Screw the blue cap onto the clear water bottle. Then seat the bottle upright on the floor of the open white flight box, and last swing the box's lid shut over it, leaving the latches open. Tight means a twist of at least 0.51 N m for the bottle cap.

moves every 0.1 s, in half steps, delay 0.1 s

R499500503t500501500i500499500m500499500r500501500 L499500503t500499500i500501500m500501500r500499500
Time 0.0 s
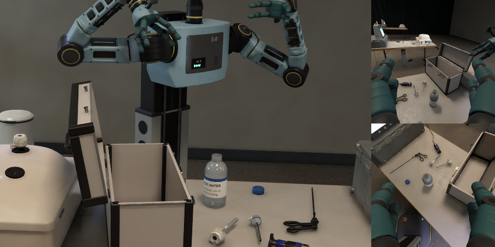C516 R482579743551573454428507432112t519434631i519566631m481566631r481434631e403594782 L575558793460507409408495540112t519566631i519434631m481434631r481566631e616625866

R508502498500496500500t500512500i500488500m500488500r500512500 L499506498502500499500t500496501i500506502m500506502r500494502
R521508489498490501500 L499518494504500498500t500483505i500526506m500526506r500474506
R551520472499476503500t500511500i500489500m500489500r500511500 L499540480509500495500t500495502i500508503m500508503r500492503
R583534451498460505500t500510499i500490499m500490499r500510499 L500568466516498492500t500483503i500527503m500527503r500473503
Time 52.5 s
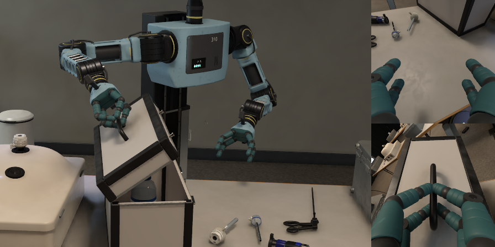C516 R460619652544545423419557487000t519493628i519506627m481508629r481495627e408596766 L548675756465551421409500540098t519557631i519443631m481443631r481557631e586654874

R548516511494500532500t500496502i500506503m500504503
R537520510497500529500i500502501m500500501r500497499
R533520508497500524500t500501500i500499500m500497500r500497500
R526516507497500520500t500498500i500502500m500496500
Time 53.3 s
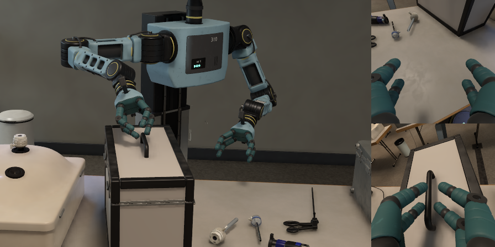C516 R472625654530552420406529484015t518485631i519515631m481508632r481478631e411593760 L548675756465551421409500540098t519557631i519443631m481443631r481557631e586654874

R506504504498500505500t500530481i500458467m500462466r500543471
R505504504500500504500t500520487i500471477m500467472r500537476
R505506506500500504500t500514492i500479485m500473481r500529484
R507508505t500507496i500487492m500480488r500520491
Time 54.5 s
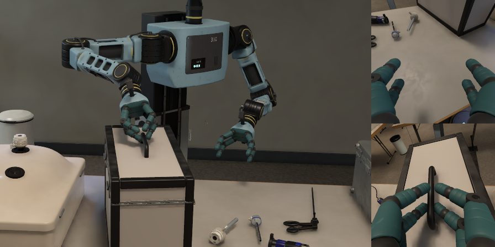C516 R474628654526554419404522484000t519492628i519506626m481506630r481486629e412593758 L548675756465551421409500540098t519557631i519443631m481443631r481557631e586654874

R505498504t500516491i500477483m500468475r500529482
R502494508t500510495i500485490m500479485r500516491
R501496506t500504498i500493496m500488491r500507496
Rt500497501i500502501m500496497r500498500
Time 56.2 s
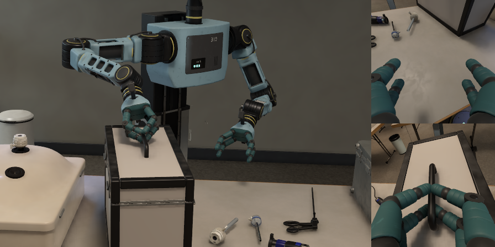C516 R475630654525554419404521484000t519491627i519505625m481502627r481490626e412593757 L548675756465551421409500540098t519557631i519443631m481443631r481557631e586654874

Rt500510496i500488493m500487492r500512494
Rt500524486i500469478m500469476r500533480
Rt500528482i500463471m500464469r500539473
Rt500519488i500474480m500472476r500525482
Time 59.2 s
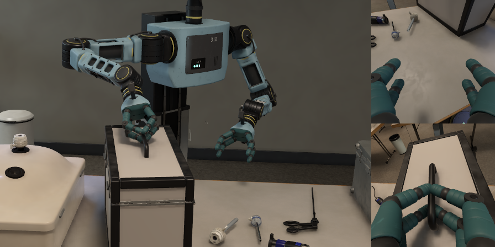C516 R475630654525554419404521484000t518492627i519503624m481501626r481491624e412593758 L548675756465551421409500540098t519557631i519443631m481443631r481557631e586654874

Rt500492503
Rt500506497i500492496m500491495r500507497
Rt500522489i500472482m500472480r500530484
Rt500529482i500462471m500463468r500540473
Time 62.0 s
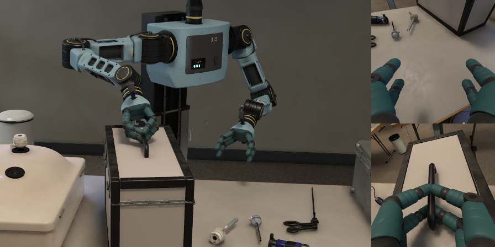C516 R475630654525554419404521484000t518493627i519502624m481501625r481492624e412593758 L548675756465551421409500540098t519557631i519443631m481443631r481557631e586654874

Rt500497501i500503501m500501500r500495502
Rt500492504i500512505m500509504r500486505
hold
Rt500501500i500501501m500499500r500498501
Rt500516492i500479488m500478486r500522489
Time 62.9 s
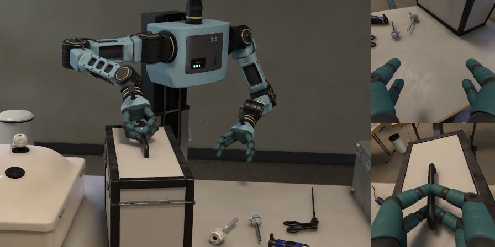C516 R475630654525554419404521484000t518494626i519503624m481500625r481492624e412593758 L548675756465551421409500540098t519557631i519443631m481443631r481557631e586654874

Rt501503499i500494497m500492495r500504499
Rt500497501i500503501m500501500r500495502
Rt500492504i500512505m500509504r500486505
hold
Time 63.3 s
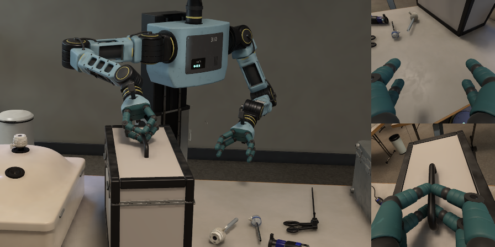C516 R475630654525554419404521484000t519491627i519505625m481502626r481490625e412593758 L548675756465551421409500540098t519557631i519443631m481443631r481557631e586654874

Rt500500501i500500501m500499500r500498501
Rt500516492i500478488m500478486r500522489
Rt500527482i500463472m500464469r500539474
Rt500524484i500467474m500466470r500535475
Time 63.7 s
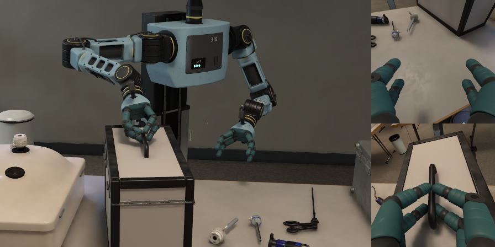C516 R475630654525554419404521484000t519493627i519503625m481500625r481492624e412593757 L548675756465551421409500540098t519557631i519443631m481443631r481557631e586654874

Rt500516490i500478484m500477481r500520487
Rt500510495i500486491m500484489r500512493
Rt500504498i500494497m500492495r500504498
Rt500497501i500503501m500501500r500495502
Rt500492504i500512505m500509504r500486505
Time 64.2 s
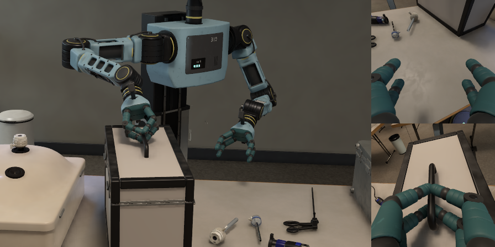C516 R475630654525554419404521484000t519493627i519503624m481502626r481491625e412593758 L548675756465551421409500540098t519557631i519443631m481443631r481557631e586654874

hold
Rt500501500i500501501m500499500r500498501
Rt500516492i500478488m500478486r500522489
Rt500527482i500463472m500464469r500539474
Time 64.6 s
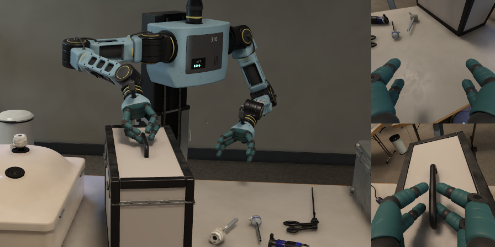C516 R475629655525553419404521484007t519488630i519511628m481507628r481481629e412593758 L548675757465551421409500540098t519557631i519443631m481443631r481557631e586654874

Rt500523484i500467474m500466470r500535476
Rt500516490i500477483m500477481r500520487
R501496506t500510495i500485491m500484489r500512494
Rt500503499i500494497m500492495r500504499
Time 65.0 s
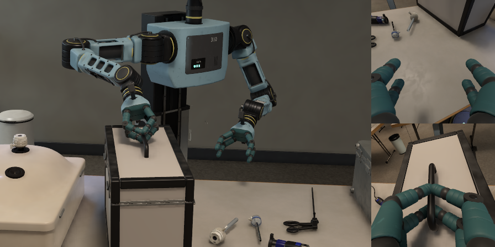C516 R475630654525554419404521484000t518494626i519503624m481501625r481492624e412593758 L548675756465551421409500540098t519557631i519443631m481443631r481557631e586654874

Rt500497501i500503501m500501500r500495502
Rt500492504i500511505m500509504r500486505
Rt500492503i500511504
Rt500495502i500508503m500506503r500491503
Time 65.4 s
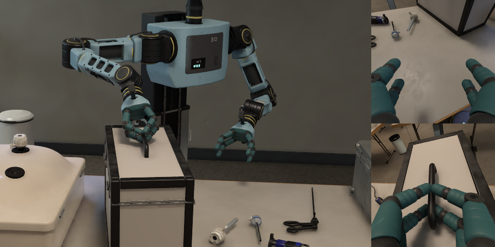C516 R475630654525553419404521484000t518490628i519506626m481503626r481488627e412593758 L548675757465551421409500540098t519557631i519443631m481443631r481557631e586654874

Rt500500501i500502501m500501501r500497501
Rt500502500i500499501r500501500
Rt500501500i500499501m500500501
Rt500495501i500506502m500508502r500498501
Rt500488501i500513502m500516502r500494502
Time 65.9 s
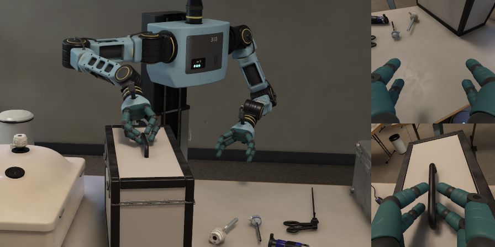C516 R475630654525554419404521484010t518486630i519512629m481508629r481479630e412593757 L548675756465551421409500540098t519557631i519443631m481443631r481557631e586654874

Rt500487501i500514501m500518501r500493501
Rt500491500r500495501
Ri500505500m500507500
Rt500499500m500504500
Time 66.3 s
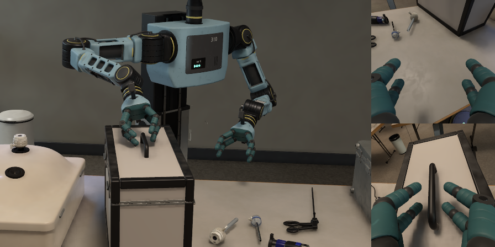C516 R475630654525554419404521484035t518474631i519525631m481523631r481474631e412593757 L548675757465551421409500540098t519557631i519443631m481443631r481557631e586654874

hold
R498492505t500501500r500501500
R497482508
R494464519
R492444533m500499500
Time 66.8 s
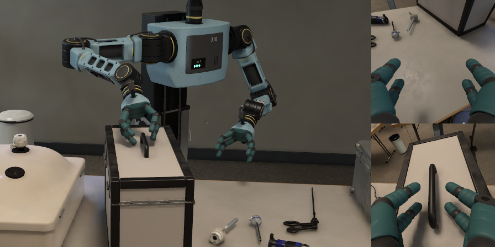C516 R475628655525554419404521484036t518474631i519526631m481527631r481474631e412593758 L548675756465551421409500540098t519557631i519443631m481443631r481557631e586654874

R488430547m500499500
R485428557
R481430564
R479434569e476504555
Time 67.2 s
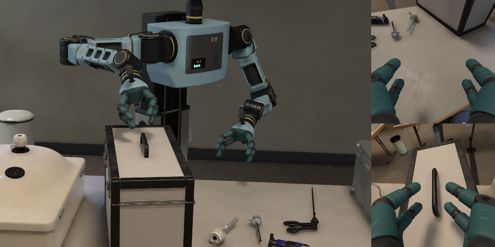C516 R472617664525554419403521484036t518474631i519526631m481526631r481474631e408592766 L548675757465551421409500540098t519557631i519443631m481443631r481557631e586654874

R481438568
R483444563
R486454552
R489466539
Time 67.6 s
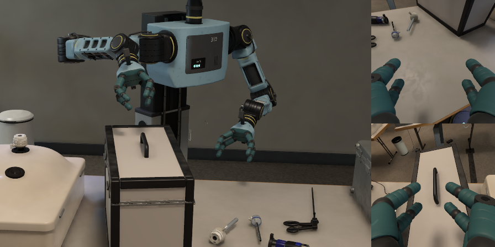C516 R469608673525553419404521484036t518474631i519526631m481526631r481474631e406592772 L548675757465551421409500540098t519557631i519443631m481443631r481557631e586654874

R492480524
R497488513
hold
hold
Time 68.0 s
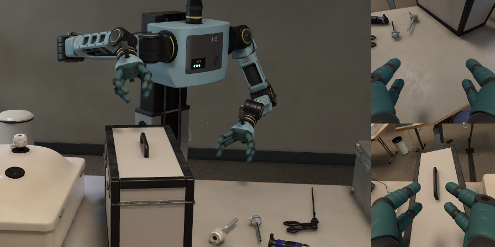C516 R468605677525554419404521484036t518474631i519526631m481526631r481474631e404593776 L548675757465551421409500540098t519557631i519443631m481443631r481557631e586654874

hold
hold
hold
hold
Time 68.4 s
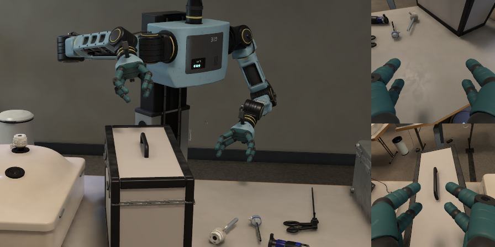C516 R468605677525554419404521484036t518474631i519526631m481526631r481474631e404592776 L548675757465551421409500540098t519557631i519443631m481443631r481557631e586654874

hold
hold
hold
hold
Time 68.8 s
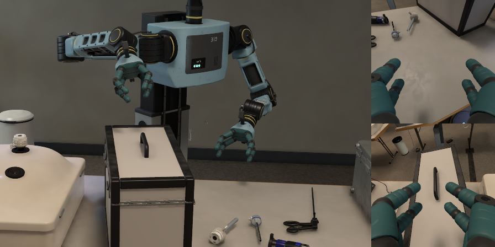C516 R468605677525554419404521484036t518474631i519526631m481526631r481474631e404592776 L548675757465551421409500540098t519557631i519443631m481443631r481557631e586654874

done
